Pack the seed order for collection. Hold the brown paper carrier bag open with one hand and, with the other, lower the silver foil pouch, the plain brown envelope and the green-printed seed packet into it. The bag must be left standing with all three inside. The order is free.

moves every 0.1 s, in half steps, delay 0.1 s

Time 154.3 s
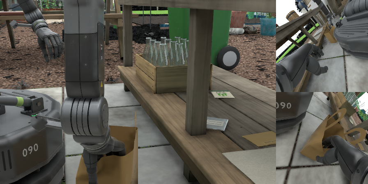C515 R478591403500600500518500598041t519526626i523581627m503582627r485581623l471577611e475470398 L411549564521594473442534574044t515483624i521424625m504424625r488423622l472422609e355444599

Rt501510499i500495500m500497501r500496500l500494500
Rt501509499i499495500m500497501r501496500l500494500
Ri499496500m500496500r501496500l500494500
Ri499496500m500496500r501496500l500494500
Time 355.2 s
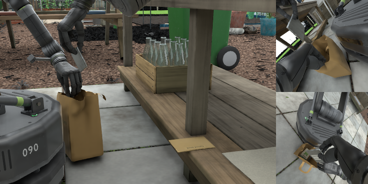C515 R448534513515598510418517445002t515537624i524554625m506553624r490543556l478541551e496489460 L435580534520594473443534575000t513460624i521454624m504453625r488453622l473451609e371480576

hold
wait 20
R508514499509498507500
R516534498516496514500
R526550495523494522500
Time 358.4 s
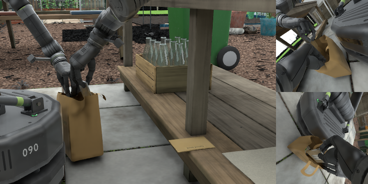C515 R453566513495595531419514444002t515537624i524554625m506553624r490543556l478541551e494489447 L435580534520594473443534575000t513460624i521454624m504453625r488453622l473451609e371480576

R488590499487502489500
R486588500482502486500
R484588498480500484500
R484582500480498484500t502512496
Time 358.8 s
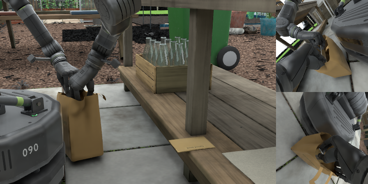C515 R452585513500597523419514443002t515537624i524554625m506553624r490543556l478541551e486495455 L435580534520594473443534575000t513460624i521454624m504453625r488453622l473451609e371480576

R486578500482498486500
R490568499487500489500
R494554501491500493500
R498542500495500494500
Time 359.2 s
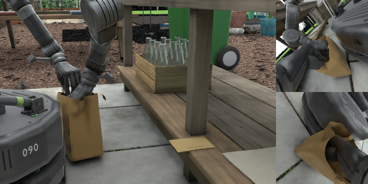C515 R449601512509599511421514441002t515537624i524554625m506553624r490543556l478541551e475500468 L435580534520594473444534575000t513460624i521454624m504453625r488453622l473451609e371480576

R498530498
R500516498
hold
hold
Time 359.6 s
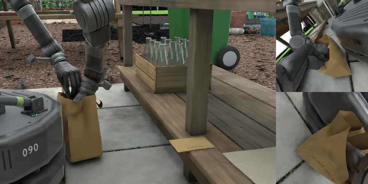C515 R449608512511599509421514440002t515537624i524554625m506553624r490543556l478541551e469501474 L435580534521594473444534575000t513460624i521454624m504453625r488453622l473451609e371480576

R500498500
hold
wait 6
R500498500498500500500
hold
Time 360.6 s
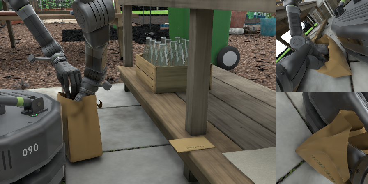C515 R449608512511599509421514440002t515537624i524554625m506553624r490543556l478541551e469501475 L435580534521594473444534575000t513460624i521454624m504453625r488453622l473451609e371480576

hold
hold
R498496498t501509497i499498499m500498499r500500501
Rt500499499i500507500m500507500r500500503l501498502
R500496498t500488500i501515501m500516501r500498509l501498506
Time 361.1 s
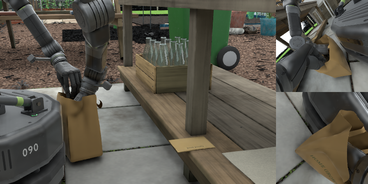C515 R449608512511599508421514440002t515537624i523555625m506554625r490543557l478541551e469501475 L435580534521594473444534575000t513460624i521454624m504453625r488453622l473451609e371480576

R502494500t500484501i501516501m500518501l501498507
Ri500512501
R500492500r500500502l500500503
R500476500t500498500r500499501
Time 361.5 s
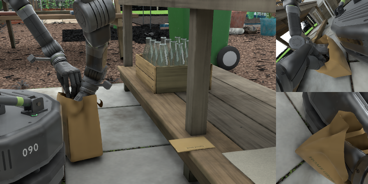C515 R449608512511599508421514440035t515522625i524571626m506572626r490541565l479539558e470501475 L435580534521594473444534575000t513460624i521454624m504453625r488453622l473451609e371480576

R502452502
R504422504
R507400507
R509384509
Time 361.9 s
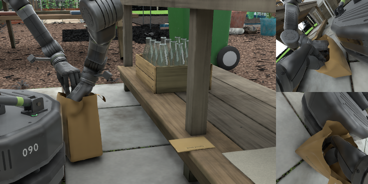C515 R450597513511599508421514440036t515521625i524572626m506573626r490540566l479539560e475500469 L435580534521594473444534575000t513460624i521454624m504453625r488453622l473451609e371480576

R511374511502502498500
R507370511
R505368509504504496500
R507368505505506491500
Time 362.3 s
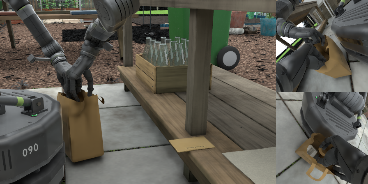C515 R451572515512599510421515441036t515521625i524572626m506573626r490540566l479539560e486495461 L435580534521594473443534575000t513460624i521454624m504453625r488453622l473451609e371480576

R516374496507510489500
R541400473508514485500
R566432446510516483500
R584466424508514483500
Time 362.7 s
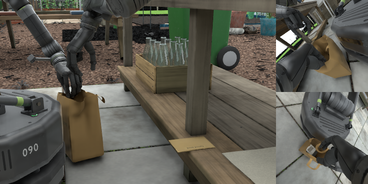C515 R457550512521597514418525448036t515521625i524572626m506573626r490540566l479539560e495489455 L435580534521594473444534575000t513460624i521454624m504453625r488453622l473451609e371480576

R589484416508512483500
R593494411508512485500
R593496411508512485500
R591500409506512485500
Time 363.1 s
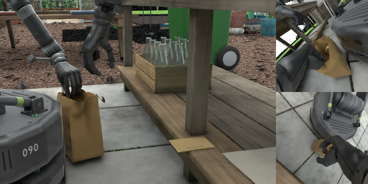C515 R476547495533593517418537457036t515521625i524572626m506573626r490540566l479539560e505475435 L435580534520594473443534575000t513460624i521454624m504453625r488453622l473451609e371480576

R589504410506512483500
R582516408508512483500
R578532405508512481500
R568548406508512481500
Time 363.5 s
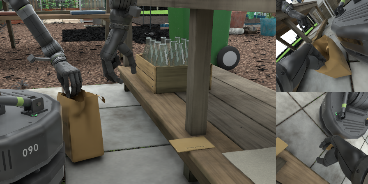C515 R493549477545588518419548467036t515521625i524572626m506573626r490540566l479539560e511455421 L435580534520594473443534575000t513460624i521454624m504453625r488453622l473451609e371480576

R564556406508512479500
R558560407506512479500
R558560405506512479500
R558562407508512479500
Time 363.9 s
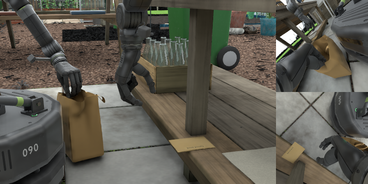C515 R507560458558579518424561476036t515521625i524572626m506573626r490540566l479539560e512446416 L435580534520594473443534575000t513460624i521454624m504453625r488453622l473451609e371480576

R557564413508510479500
R547572430506508481500
R537578450504506483500
R521578473503504488500
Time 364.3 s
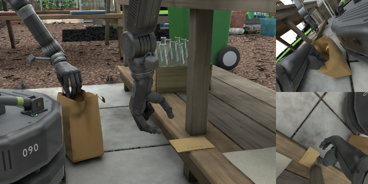C515 R518574442569570517432571483036t515521625i524572626m506573626r490540566l479539560e507450412 L435580534520594473443534575000t513460624i521454624m504453625r488453622l473451609e371480576

R513570489503502490500
R506558499501500492500
R504544502501500494500
R500526502
